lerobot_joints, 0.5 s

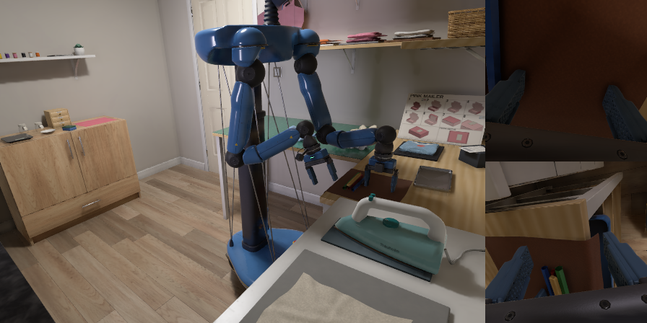R joints -32 -19 138 -13 -97 -62, 357 -102 863, 43 0 -90, -90 0 -43, 85. L joints -19 20 88 0 -108 -71, 529 62 815, 0 0 -100, 100 1 0, 94. Torso joints 636. Base. Camera 831 -1129 1380, -63 69 -36, 76 65 -6
{"right_j1.pos": -31.9, "right_j2.pos": -18.9, "right_j3.pos": 137.6, "right_j4.pos": -12.9, "right_j5.pos": -96.6, "right_j6.pos": -62.2, "right_grip.pos": 90, "left_j1.pos": -18.9, "left_j2.pos": 20.4, "left_j3.pos": 88.1, "left_j4.pos": 0.0, "left_j5.pos": -108.3, "left_j6.pos": -70.7, "left_grip.pos": 100, "t1.pos": 636.0, "forward.pos": 0.0, "left.pos": 0.0, "turn_left.pos": 0.0}

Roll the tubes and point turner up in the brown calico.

{"right_j1.pos": -31.7, "right_j2.pos": -18.8, "right_j3.pos": 137.6, "right_j4.pos": -12.8, "right_j5.pos": -96.6, "right_j6.pos": -62.4, "right_grip.pos": 90, "left_j1.pos": -19.9, "left_j2.pos": 21.2, "left_j3.pos": 86.1, "left_j4.pos": 0.0, "left_j5.pos": -107.2, "left_j6.pos": -69.7, "left_grip.pos": 100, "t1.pos": 635.8, "forward.pos": 0.0, "left.pos": -0.2, "turn_left.pos": 0.0}
